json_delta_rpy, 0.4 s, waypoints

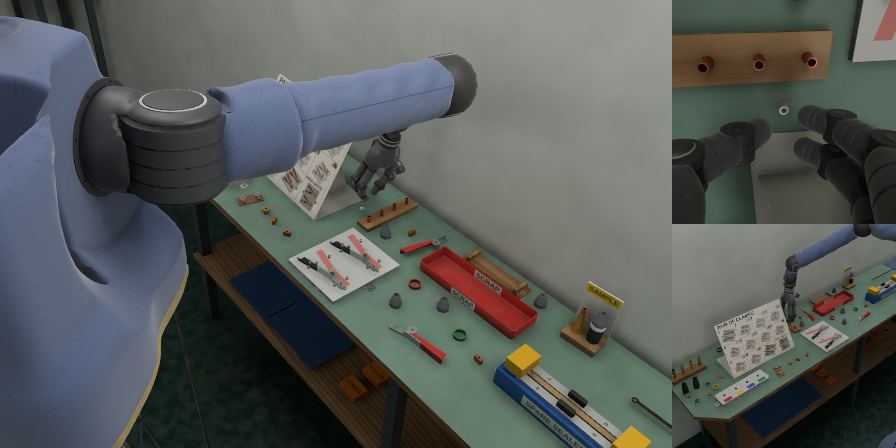R 912 -403 87, 5 24 -97, -70 70 14, 19, tips 0 -22 177, 15 21 178, -15 20 178. Base. Camera -581 -577 1163, 77 14 -63, 20 -98 2

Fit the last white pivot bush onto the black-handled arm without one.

{"arm": {"position": {"x": 9.5, "y": 5.3, "z": -1.2}, "rotation": {"roll": -0.5, "pitch": -1.6, "yaw": 3.9}, "thumb": {"thumb_x": 0.0, "thumb_y": -0.6, "thumb_z": -0.3}, "index": {"index_x": 0.0, "index_y": -0.6, "index_z": 0.4}, "middle": {"middle_x": 0.0, "middle_y": 0.3, "middle_z": 0.1}}}
